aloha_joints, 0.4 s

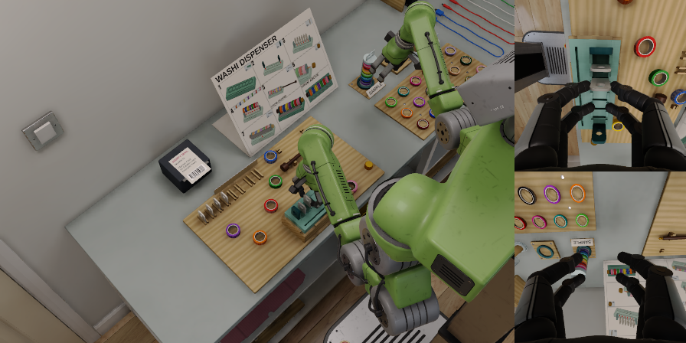R joints 26 -3 58 65 56 -133 -64, 541 -387 207, 28 0 -96, 0 100 0, 50, tips 18 -33 147, 18 33 147, -18 33 147, -18 -33 147. L joints -23 -27 71 63 129 136 -27, 419 50 119, 0 0 -100, 100 1 0, 26, tips 18 21 147, 18 -21 147, -18 -16 144, -18 16 145. Torso joints 778. Base. Camera -86 640 1462, 42 -33 -84, -68 -74 -5
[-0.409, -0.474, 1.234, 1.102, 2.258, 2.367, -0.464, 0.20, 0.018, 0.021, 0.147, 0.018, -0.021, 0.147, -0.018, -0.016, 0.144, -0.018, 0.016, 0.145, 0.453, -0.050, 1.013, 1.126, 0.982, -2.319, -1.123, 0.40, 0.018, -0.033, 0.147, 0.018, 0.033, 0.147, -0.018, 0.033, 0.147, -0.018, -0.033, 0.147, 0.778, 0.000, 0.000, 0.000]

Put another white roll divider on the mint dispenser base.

[-0.416, -0.466, 1.204, 1.110, 2.270, 2.337, -0.439, 0.09, 0.018, 0.018, 0.146, 0.018, -0.017, 0.146, -0.018, -0.018, 0.146, -0.018, 0.018, 0.146, 0.453, -0.050, 1.013, 1.127, 0.982, -2.318, -1.123, 0.40, 0.018, -0.033, 0.147, 0.018, 0.033, 0.147, -0.018, 0.033, 0.147, -0.018, -0.033, 0.147, 0.778, 0.000, 0.000, 0.000]
